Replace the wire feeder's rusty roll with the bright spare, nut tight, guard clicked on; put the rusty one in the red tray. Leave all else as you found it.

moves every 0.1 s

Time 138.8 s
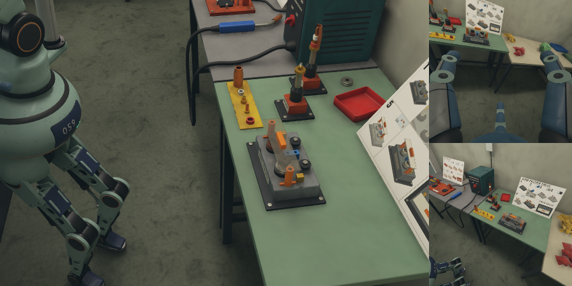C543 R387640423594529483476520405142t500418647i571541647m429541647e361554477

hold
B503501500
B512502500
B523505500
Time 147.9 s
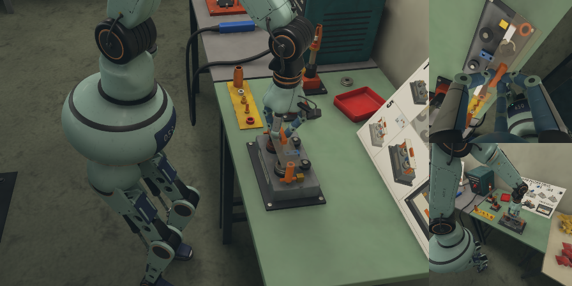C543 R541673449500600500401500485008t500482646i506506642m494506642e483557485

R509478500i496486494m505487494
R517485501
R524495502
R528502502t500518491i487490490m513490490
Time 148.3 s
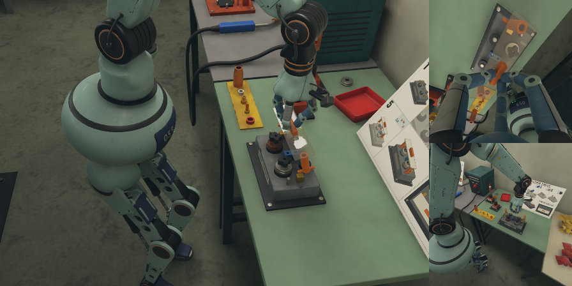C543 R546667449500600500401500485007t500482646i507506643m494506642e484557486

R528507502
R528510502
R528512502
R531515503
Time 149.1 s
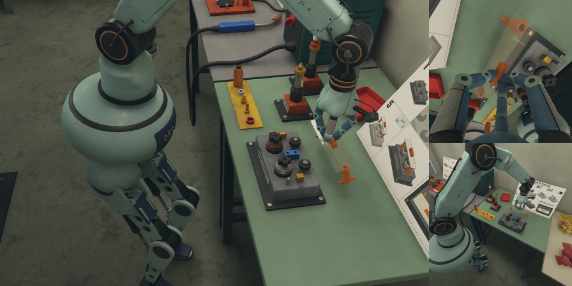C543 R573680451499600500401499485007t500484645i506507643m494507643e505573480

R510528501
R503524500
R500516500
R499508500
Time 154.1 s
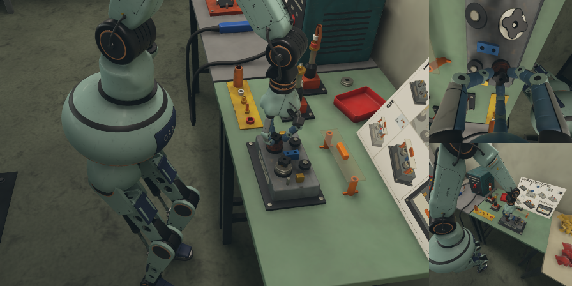C543 R541686459500600500401500517028t500478647i519511647m480511647e488559486

R500500500500492500500t500507498i494497497m507496497
R500500500500473500500t500511496i492495495m510495495
R499500500500453500500
R499500500500443500500i494496497
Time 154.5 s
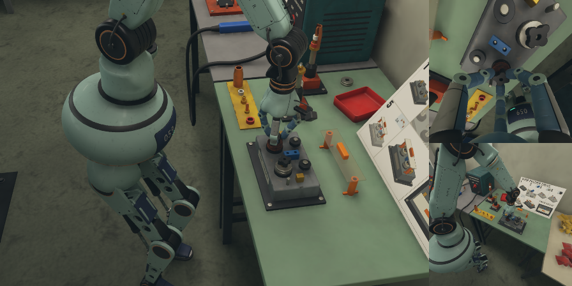C543 R541686460500600500406500466023t500480647i516509645m482510647e488559486

R500500500500443500500t500510496i493495497m511494495
R500500500500443500500t500512495i491495496m513493494
R500500499500442500500t500513495i489493495m514491493
R500500499500442500500t500514494i487492493m516490491
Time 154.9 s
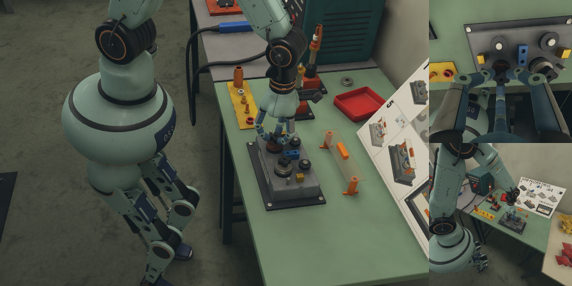C543 R541686460500600500467500406023t500481647i515509645m482510646e488559486

R500500499500443500500t500515493i486491492m518489490
R500500499500442500500
R501499499500442500500i487491493
R501499500500443500500
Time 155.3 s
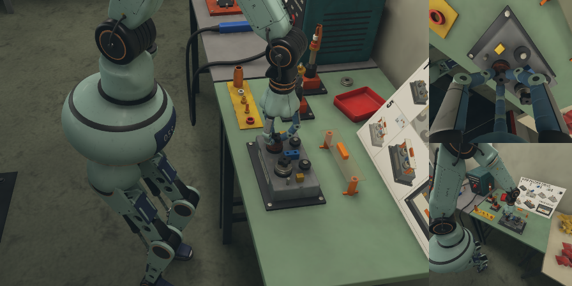C543 R541686459500600500551500414022t500481647i515509645m482510646e488559486

R501500500500443500500
R501500500500442500500
R501499500500442500500
R501499500500442500500
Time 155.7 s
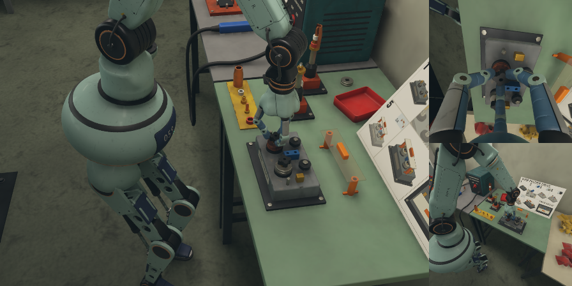C543 R540686459500600500597500474022t500481647i515509645m482510646e488559486

R501500501500442500500
R501500501500442500500
R501499501500443500500
R501499501500441500500
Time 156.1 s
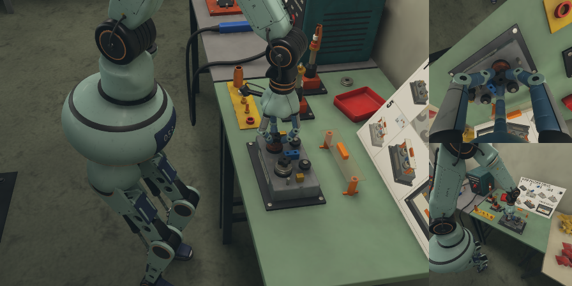C543 R541686459500600500574500567022t500481647i515509645m482510646e488559486

R501500501500443500500
R500500501500443500500
R500499501500443500500
R500499502500443501500
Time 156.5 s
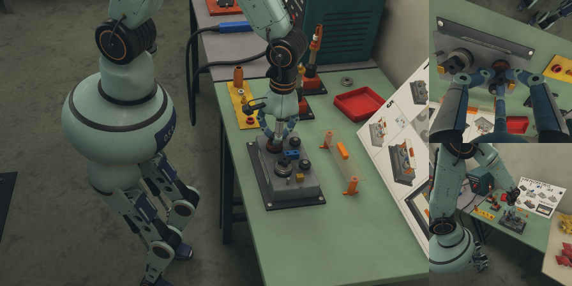C543 R541686459500600500496500600022t500481647i515509645m482510646e488559486

R500500502500441501500
R499500501500442500500
R499499501500446500500
R499499501500466500500
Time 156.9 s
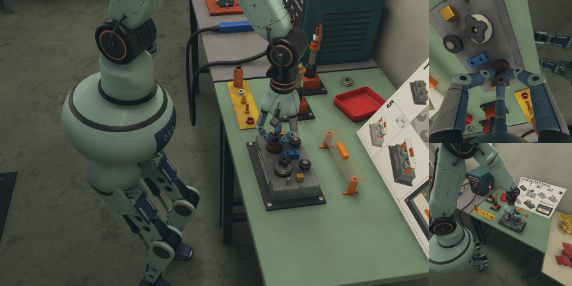C543 R541686459500600500430500571022t500480647i515509645m482510646e488559486

hold
R499500500500498500500
Rt500516493i488492494
hold
Rt500512495i491494495m514491493
Rt500504498i497498498m505497498
R499500501500501500500t500499500i501500500m499500500
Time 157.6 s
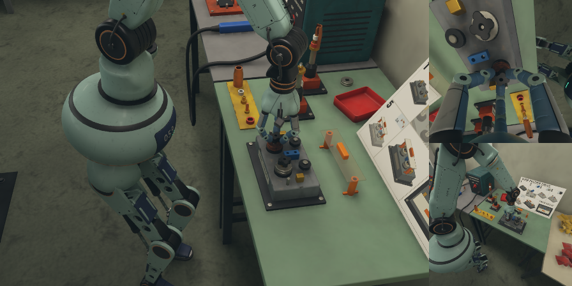C543 R541686459500600500422500562023t500480647i515509645m482510647e488559486

R499500501500504500500t500497500i503502500m497502500
R499500500500509500500t500496500i504503500m496503500
R500500500500527500500t500495500i506504501m495503500
R500500500500547500500m497502500
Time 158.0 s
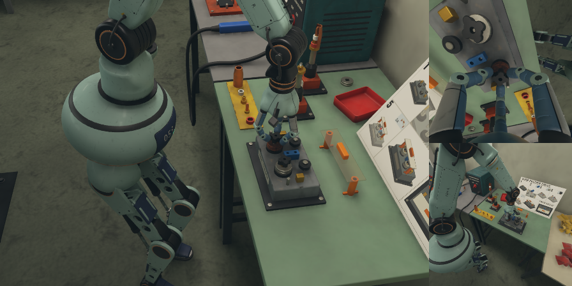C543 R541686459500600500431500572030t500476647i518511645m479512647e488559486

R500500500500554500500
R500500500500557500500
R500500500500556500500
R500500500500556500500
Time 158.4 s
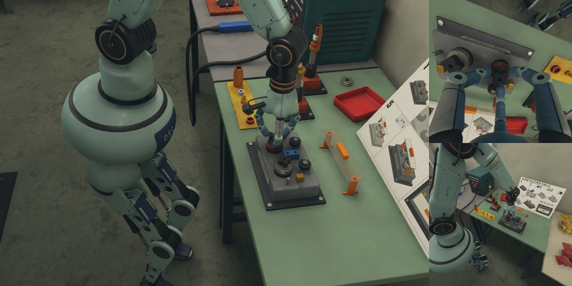C543 R541686459500600500517500599037t500473647i522513647m477514647e488559486

R500500500500556500500
R500500500500557500500
R500500500500557500500
R500500500500556499500
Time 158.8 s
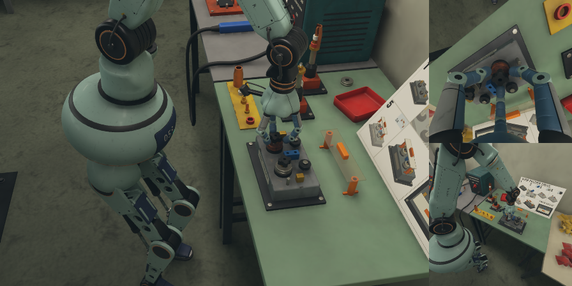C543 R541686459499600500586500551037t500473647i523513647m477514647e488559486

R500500500500556499500
R500500500500556500500
R500500500500557500500
R500500500500556500500
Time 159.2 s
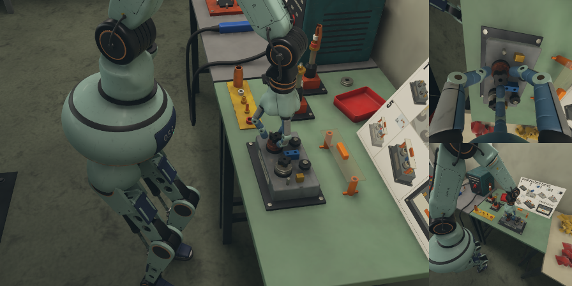C543 R541686459500600500595500468037t500473647i523513647m477514647e488559486

R500500500500556500500
R500500500500556500500
R500500500500556500500
R500500500500556500500
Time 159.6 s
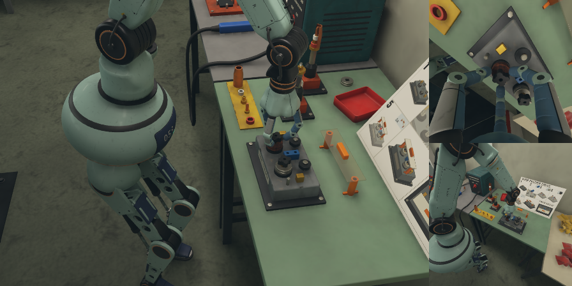C543 R541686459500600500547500412037t500473647i523513647m477514647e488559486

R500500500499557499500
R500500500499556499500
R500500500500556500500
R500500500500555500500
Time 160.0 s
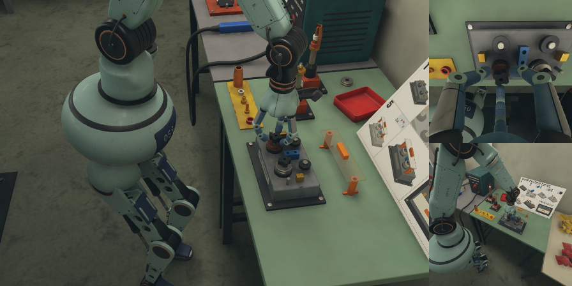C543 R541686459500600500453500412037t500473647i523513647m477514647e488559486

R500500500500556500500
R500500500500553500500
R500500500500532500500
hold
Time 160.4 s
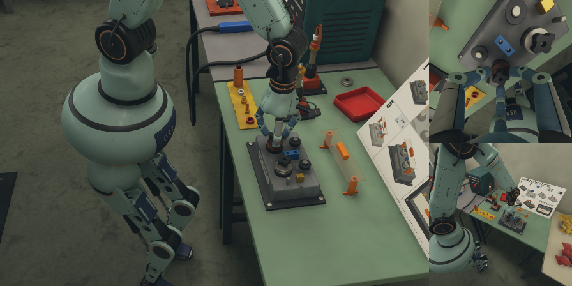C543 R541686459500600500407500463037t500473647i523513647m477514647e488559486

hold
hold
Rt500506499i496498500m504497500
hold
Rt500506500i496498500m504497500
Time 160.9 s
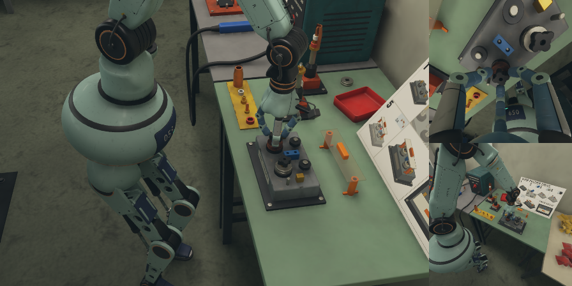C543 R541686459500600500407500464031t500477646i521512647m479512647e488559486

R500500500500499500500t500505500i498499500m505498500
R500500500500497500500t500500499i498499499m501500499
R500500500500492500500t500503498i494496497m506497497
R500500500500473500500t500506496i488493494m511494494
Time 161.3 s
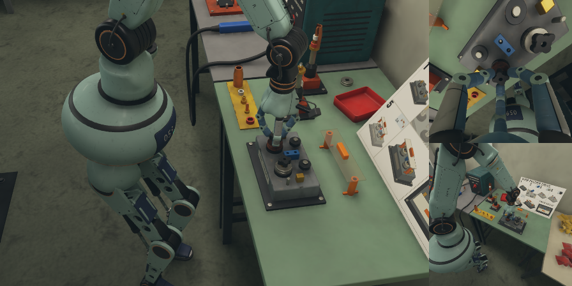C543 R541686459500600500409500458026t500480646i519511647m481510646e488559486

R500500500500454500500t500509496i486492493m513493493
R501499500500445500500m513494494
R501499500500443500500t500508497i486492493m514494493
R500499500500443500500t500509496i485491492m516493492
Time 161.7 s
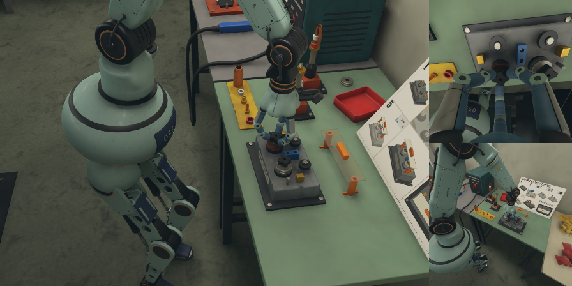C543 R541686459500600500455500411023t500482645i518511646m482509646e488559486

R500499500500444500500i484490491m518492491
R501499500500443500500t500509496
R501499500500444500500i484491492
R500499501500443501500m518493491
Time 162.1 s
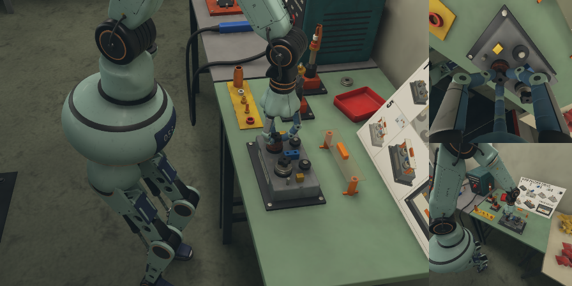C543 R541686459500600500548500412022t500482645i517510646m482509646e488559486

R500499501500443501500
R500499500501443500500
R500499500501444500500
R500499501500443500500
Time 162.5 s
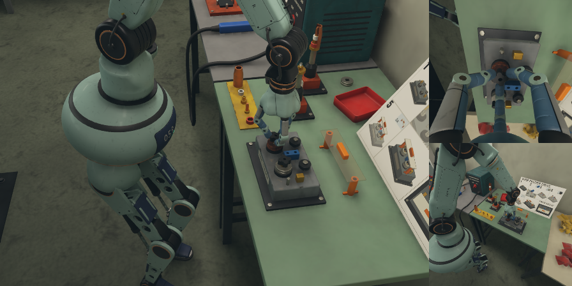C543 R541686459500600500595500469023t500483645i517510646m482509646e488559486

R500499501500443500500
R500499501500442501500
R500499501499444501500
R500499501500444500500
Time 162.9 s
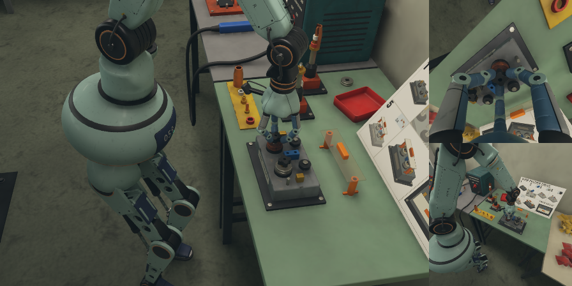C543 R541686459500600500579500561022t500482645i517509646m482509646e488559486

R500499500500443500500
R500499500500444500500
R500499500500443500500
R500499500500444500500i484493492
